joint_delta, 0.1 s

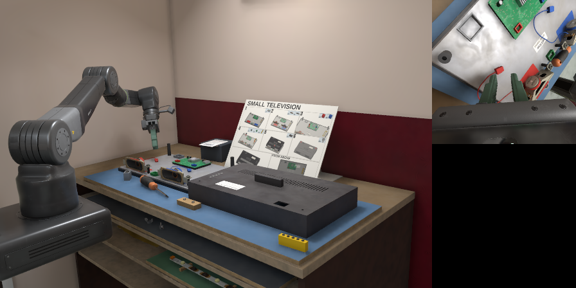R joints -37 80 19 -11 108 76, 649 321 94, -26 -42 -87, -57 -66 49, 25. Torso joints 462. Base. Camera -351 -1060 482, 68 69 -23, 71 -71 -4

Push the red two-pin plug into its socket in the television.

R499500502497499277500 B500500500
